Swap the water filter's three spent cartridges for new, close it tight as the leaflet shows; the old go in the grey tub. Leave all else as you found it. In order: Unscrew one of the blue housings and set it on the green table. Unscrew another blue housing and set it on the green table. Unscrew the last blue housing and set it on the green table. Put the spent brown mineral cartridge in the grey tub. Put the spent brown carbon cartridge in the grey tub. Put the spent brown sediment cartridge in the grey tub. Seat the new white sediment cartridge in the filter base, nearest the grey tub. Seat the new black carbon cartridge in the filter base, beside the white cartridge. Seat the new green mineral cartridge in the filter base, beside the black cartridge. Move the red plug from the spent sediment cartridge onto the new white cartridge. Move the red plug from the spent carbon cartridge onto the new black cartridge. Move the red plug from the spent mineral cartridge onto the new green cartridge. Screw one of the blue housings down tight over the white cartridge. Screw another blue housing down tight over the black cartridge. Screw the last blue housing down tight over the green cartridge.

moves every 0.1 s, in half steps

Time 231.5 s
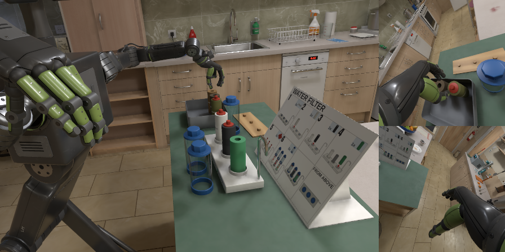C525 R455534328499600501598501481096t515488623i521606624m504606625r487607622l472604602e369524311 L522599574500600500419500442037t515479624i524427626m506428625r490460566l479460559e426555567

L501498496
hold
hold
hold
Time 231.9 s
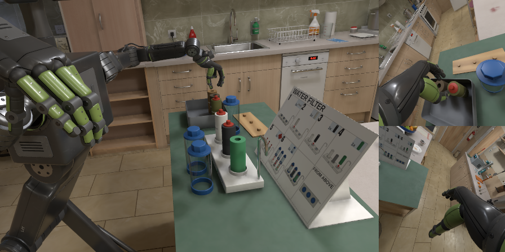C525 R455534328499600501598501480096t515488623i521606624m504606625r487607622l472604602e369524311 L522599574500600500419500442037t515479624i524427626m506428625r490460566l479460559e426555567

L499508499t500495500i500505500m500505500
L497522500
L497538500t500495500i500506500m500505500
L500546500t501500500i500501500m501500500
